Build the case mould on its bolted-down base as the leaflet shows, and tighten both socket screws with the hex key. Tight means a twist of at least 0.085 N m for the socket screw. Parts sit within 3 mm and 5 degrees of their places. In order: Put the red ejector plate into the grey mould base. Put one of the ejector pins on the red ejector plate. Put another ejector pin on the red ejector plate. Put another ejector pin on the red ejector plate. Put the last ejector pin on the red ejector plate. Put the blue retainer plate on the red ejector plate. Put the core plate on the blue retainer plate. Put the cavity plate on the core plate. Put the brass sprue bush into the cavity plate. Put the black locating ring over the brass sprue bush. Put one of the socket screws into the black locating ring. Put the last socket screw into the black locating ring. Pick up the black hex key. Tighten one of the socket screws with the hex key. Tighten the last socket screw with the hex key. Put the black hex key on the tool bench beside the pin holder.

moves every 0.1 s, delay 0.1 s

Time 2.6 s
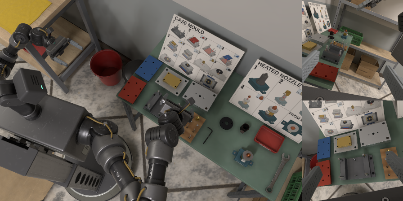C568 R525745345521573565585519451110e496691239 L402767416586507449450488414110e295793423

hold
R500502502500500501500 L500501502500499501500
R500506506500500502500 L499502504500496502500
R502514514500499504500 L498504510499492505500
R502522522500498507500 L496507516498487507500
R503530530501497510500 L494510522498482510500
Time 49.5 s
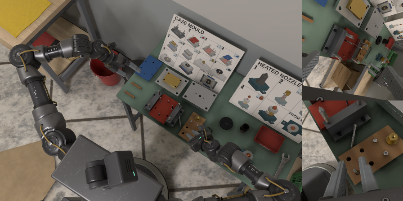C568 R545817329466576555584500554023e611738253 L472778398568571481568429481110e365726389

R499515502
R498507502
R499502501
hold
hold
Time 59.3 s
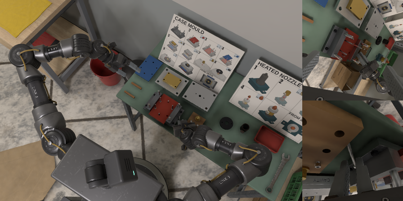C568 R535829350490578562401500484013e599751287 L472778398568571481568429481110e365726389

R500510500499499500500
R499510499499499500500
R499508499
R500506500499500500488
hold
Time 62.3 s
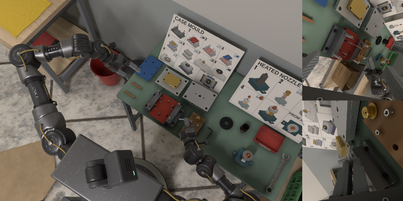C568 R540815348494543590505590457005e597794242 L472778398568571481568429481110e365726389

R502498497511482477500
R503498497510482477500
R502498497510482477500
R502499497510482477500
R501499497510482477500
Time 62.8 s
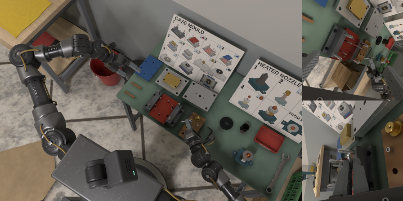C568 R542813347478531593556582486005e599791233 L472778398568571481568429481110e365726389

R501499497510483478500
R501500497510483478500
R501500497510482477500
R501500497510482477500
R501501496510483477500
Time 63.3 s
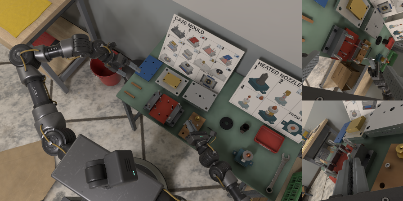C568 R542813346463526589581556517005e602785231 L472778398568571481568429481110e365726389

R500500496510483477500
R501501496509483478500
R501502497508484480500
R501509498507487484500e504492507
R500517498505491489500
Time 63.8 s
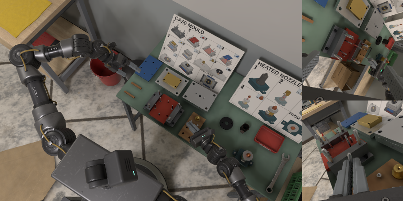C568 R543814344447531579585511552005e605780232 L472778398568571481568429481110e365726389

R500521499
R500518499500499498500
R500512500
hold
R500502500
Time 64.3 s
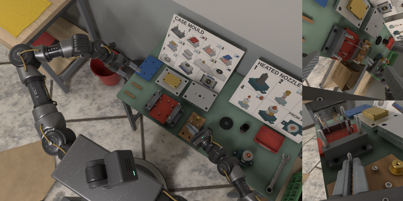C568 R543822343444533576580500559005e604781234 L472778398568571481568429481110e365726389

hold
hold
hold
R499498500501500502500
R499497500502500503500
R500499500502500502500
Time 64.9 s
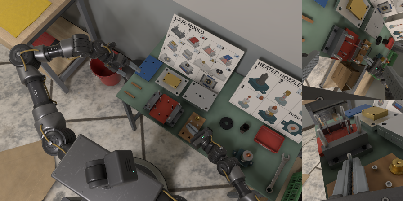C568 R543822343444532576581501559005e604781234 L472778398568571481568429481110e365726389

R500501500
R500502500
hold
hold
hold
R500502500
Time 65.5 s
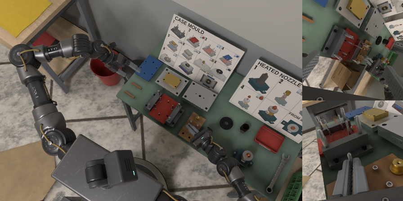C568 R543823343443530577581501559005e604782233 L472778398568571481568429481110e365726389

R499504500
R499505500
R500504500
R500504500500500500500
hold
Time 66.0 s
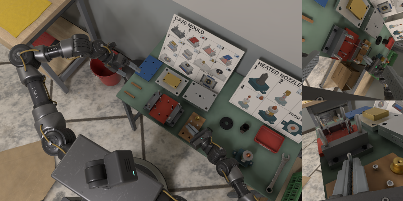C568 R543823343443529577581501559005e603783233 L472778398568571481568429481110e365726389

hold
R500503500
R500501500
R500499500
R500498500
hold
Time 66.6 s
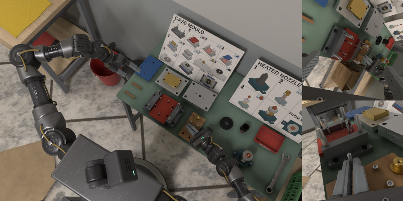C568 R543823343443530577581501559005e603783233 L472778398568571481568429481110e365726389

hold
R500499500
hold
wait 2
R500501500
R501502501
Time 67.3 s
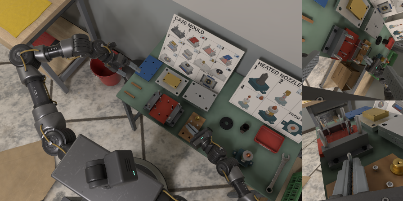C568 R543823343443530577581501559005e603783233 L472778398568571481568429481110e365726389

R501503501
R500502500
hold
R499502500
R498502499
hold
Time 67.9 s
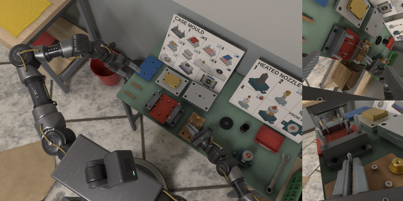C568 R543823344443529577581501559005e603783234 L472778398568571481568429481110e365726389

hold
hold
R499502498
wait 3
R500502498
R501502498
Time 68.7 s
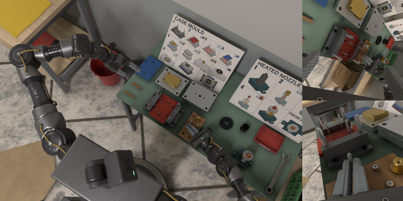C568 R543823343443529577581501559005e603783233 L472778398568571481568429481110e365726389

R501502499
hold
R501502500
R501502501
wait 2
R501502501
hold
R500502501
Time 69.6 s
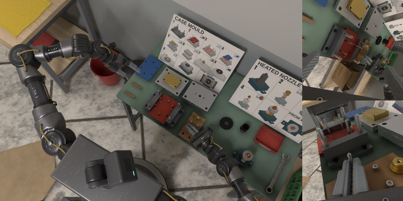C568 R543823343443529577580501559005e603783233 L472778398568571481568429481110e365726389

R500502500
R500503500
R500504500
hold
R500505500
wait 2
R500503500
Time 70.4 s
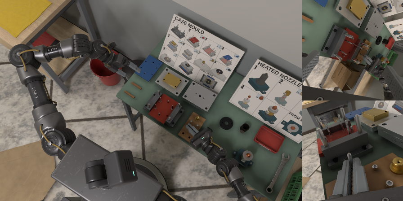C568 R543823343443528577580501559005e603783233 L472778398568571481568429481110e365726389

R500501500
R500500500
R500498500
hold
hold
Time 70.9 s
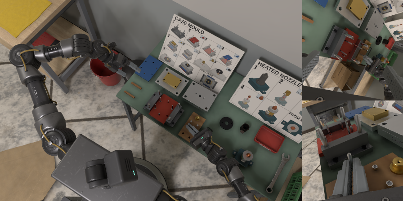C568 R543823343443530577581501559005e603783233 L472778398568571481568429481110e365726389

hold
R500500501
R500502502
hold
R500502500
R499502500
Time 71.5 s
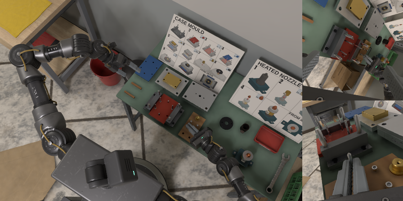C568 R543823344443530577581501559005e603783234 L472778398568571481568429481110e365726389

hold
R498502499
hold
R498502499
R498502498
